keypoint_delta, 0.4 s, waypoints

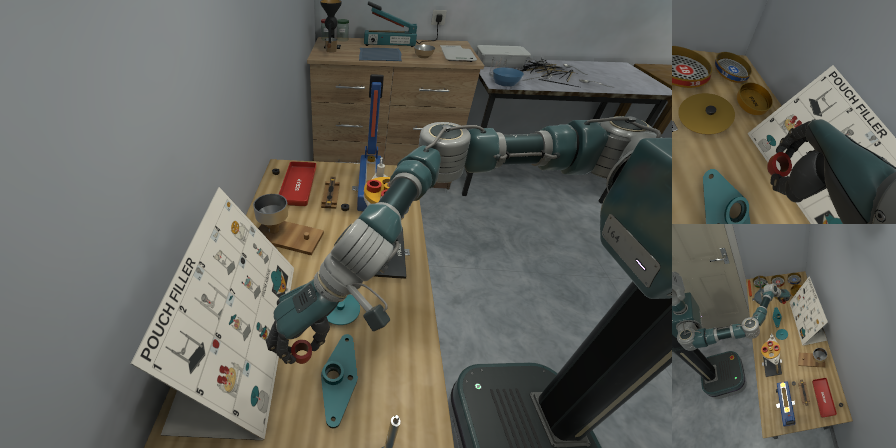R -56 575 336, -2 100 1, -94 -1 -34, 29, tips 14 25 124, 24 68 125, 6 70 125, -10 41 58, -21 40 52. Base. Camera 734, 0 65 76, 100 0 0

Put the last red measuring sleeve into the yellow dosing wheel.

R548450600492499491516501509t501514496i499492498m500496499r500501498l500501499 B500501500
